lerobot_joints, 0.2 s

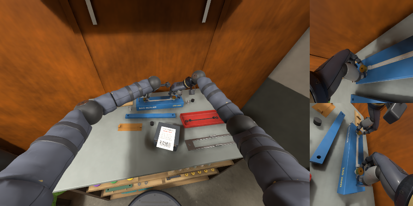R joints 64 21 -44 55 76 -71 -58, 705 -140 72, 19 -1 -98, 29 95 5, 13, tips 15 28 124, 16 69 125, 6 44 74, -10 41 66, -21 39 60. L joints 76 7 -79 64 32 -91 71, 684 67 74, -2 20 -98, -93 -36 -5, 12, tips 15 -28 125, 15 -66 126, 7 -43 74, -10 -40 66, -21 -39 59. Torso joints 631. Base. Head 0 43. Camera 133 -1 547, 73 0 -68, 0 -100 0
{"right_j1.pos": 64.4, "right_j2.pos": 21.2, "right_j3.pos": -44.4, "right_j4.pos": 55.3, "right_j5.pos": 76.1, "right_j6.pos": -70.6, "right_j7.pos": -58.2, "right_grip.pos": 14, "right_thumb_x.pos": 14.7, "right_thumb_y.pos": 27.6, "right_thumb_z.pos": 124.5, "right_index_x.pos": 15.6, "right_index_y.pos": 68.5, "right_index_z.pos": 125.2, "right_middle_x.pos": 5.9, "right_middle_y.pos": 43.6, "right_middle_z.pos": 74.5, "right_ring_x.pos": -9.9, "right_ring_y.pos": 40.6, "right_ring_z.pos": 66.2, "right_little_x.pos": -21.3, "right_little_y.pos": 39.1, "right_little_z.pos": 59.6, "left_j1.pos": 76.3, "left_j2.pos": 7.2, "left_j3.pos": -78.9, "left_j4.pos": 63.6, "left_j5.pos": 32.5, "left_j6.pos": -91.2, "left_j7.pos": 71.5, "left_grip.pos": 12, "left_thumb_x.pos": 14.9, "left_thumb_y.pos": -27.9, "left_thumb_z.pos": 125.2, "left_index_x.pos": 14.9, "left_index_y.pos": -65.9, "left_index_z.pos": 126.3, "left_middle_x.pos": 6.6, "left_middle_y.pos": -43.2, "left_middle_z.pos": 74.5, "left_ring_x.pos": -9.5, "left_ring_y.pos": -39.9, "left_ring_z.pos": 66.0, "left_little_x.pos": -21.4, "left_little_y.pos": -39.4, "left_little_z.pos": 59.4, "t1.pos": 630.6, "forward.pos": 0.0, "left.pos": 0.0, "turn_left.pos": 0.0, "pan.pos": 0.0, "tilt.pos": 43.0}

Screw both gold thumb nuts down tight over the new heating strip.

{"right_j1.pos": 62.2, "right_j2.pos": 23.3, "right_j3.pos": -45.8, "right_j4.pos": 63.5, "right_j5.pos": 68.1, "right_j6.pos": -66.2, "right_j7.pos": -41.1, "right_grip.pos": 0, "right_thumb_x.pos": 16.7, "right_thumb_y.pos": 41.6, "right_thumb_z.pos": 120.5, "right_index_x.pos": 17.6, "right_index_y.pos": 53.5, "right_index_z.pos": 121.2, "right_middle_x.pos": 5.9, "right_middle_y.pos": 43.5, "right_middle_z.pos": 71.5, "right_ring_x.pos": -9.8, "right_ring_y.pos": 40.5, "right_ring_z.pos": 64.1, "right_little_x.pos": -21.1, "right_little_y.pos": 39.2, "right_little_z.pos": 57.3, "left_j1.pos": 75.6, "left_j2.pos": 11.9, "left_j3.pos": -79.0, "left_j4.pos": 70.1, "left_j5.pos": 33.4, "left_j6.pos": -85.4, "left_j7.pos": 64.2, "left_grip.pos": 0, "left_thumb_x.pos": 16.9, "left_thumb_y.pos": -43.9, "left_thumb_z.pos": 120.2, "left_index_x.pos": 17.9, "left_index_y.pos": -49.9, "left_index_z.pos": 121.3, "left_middle_x.pos": 6.6, "left_middle_y.pos": -43.1, "left_middle_z.pos": 72.3, "left_ring_x.pos": -9.5, "left_ring_y.pos": -39.9, "left_ring_z.pos": 63.0, "left_little_x.pos": -21.4, "left_little_y.pos": -39.4, "left_little_z.pos": 56.4, "t1.pos": 630.6, "forward.pos": 0.0, "left.pos": 0.0, "turn_left.pos": 0.0, "pan.pos": 0.1, "tilt.pos": 43.0}
